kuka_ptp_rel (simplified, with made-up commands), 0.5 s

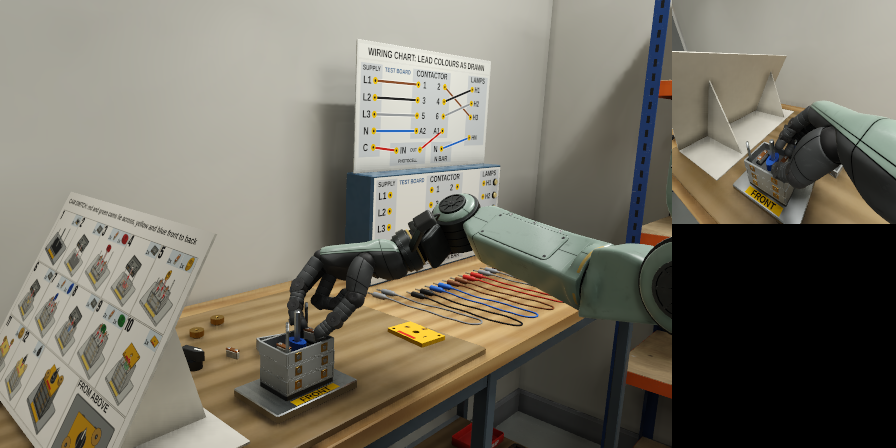R joints -8 -8 104 55 -69 -24, 436 264 113, -23 60 -76, 81 56 19, 20, tips 20 37 148, 30 76 150, 8 76 150, -13 48 77. Torso joints 796. Base. Camera -262 517 399, 91 -37 -19, -38 -93 2

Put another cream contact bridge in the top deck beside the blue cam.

GRIP(23.4)
SET_thumb({thumb_x 0.1, thumb_y -3.9, thumb_z 0.8})
SET_index({index_x -0.2, index_y 1.5, index_z 0.0})
SET_middle({middle_x 0.1, middle_y 2.6, middle_z 0.9})
